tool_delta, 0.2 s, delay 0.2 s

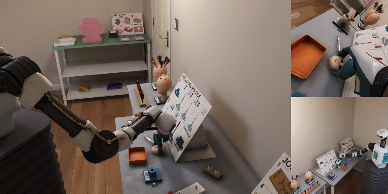R 35 762 1041, 1 100 -2, -14 3 99, 49, tips 16 13 125, 25 78 125, 7 77 125, -10 43 56, -22 41 51. Base. Camera 778, -2 42 91, 100 4 0

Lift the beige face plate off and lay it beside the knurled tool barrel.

R500499502500500500525t499484499i500516500m500516500r501498503l500499503 B500500500
